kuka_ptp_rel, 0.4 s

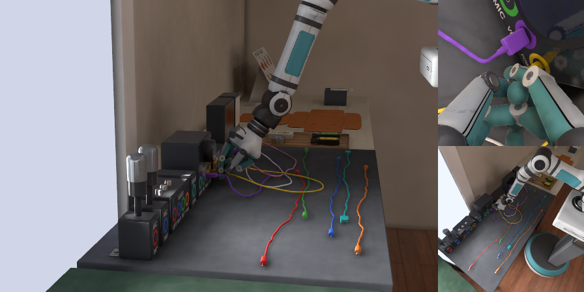R joints -14 64 95 -13 -16 107, 699 172 31, 56 20 -80, 21 -97 -9, 11, tips 0 15 124, 3 -5 145, 2 6 145, 16 -12 102, 22 8 79. Torso joints 813. Base. Camera 360 1984 519, 19 -96 -21, -98 -19 0

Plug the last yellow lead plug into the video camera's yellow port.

PTP_REL {A1 -0.39, A2 -1.14, A3 3.16, A4 2.43, A5 -1.96, A6 -2.16}
GRIP(24.9)
SET_index({index_x -5.3, index_y -5.3, index_z -2.2})
SET_middle({middle_x 0.0, middle_y 9.4, middle_z 4.9})
SET_base({forward 0.3, left 0.0, turn_left -0.03})
